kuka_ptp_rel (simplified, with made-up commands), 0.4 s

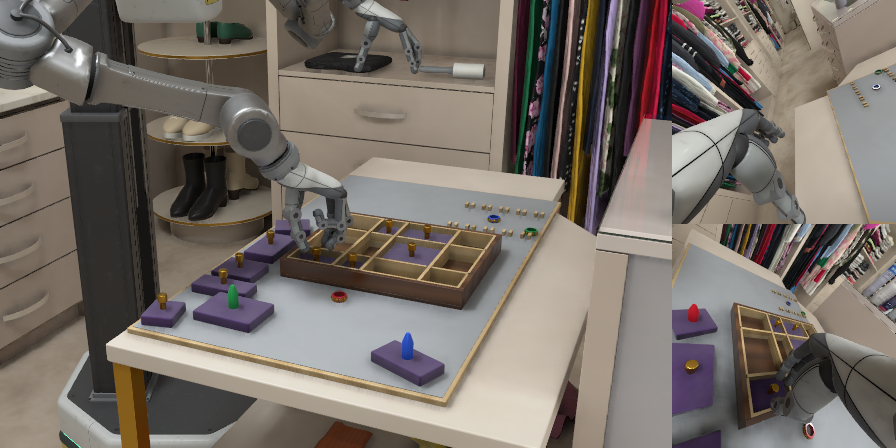R joints -35 60 -1 122 56 -36 -12, 334 -485 69, 1 0 -100, 90 44 1, 25, tips 15 29 134, 25 71 136, 6 71 136, -11 43 71. L joints 33 35 -58 140 12 -110 76, 476 105 242, 0 0 -100, -100 0 0, 104, tips 9 10 133, 25 -112 135, 6 -113 135, -11 -113 131. Torso joints 785. Base. Camera 367 -1716 563, 0 94 -35, 100 0 0

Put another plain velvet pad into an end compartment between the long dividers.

R: PTP_REL {A1 -1.92, A2 -0.28, A3 2.86, A4 9.32, A5 -5.49, A6 -6.10, A7 8.63}
R: GRIP(24.1)
R: SET_thumb({thumb_x -0.4, thumb_y 1.5, thumb_z -0.1})
L: PTP_REL {A1 0.04, A2 -0.03, A3 0.03, A4 -0.04, A5 0.06, A6 -0.02, A7 -0.01}
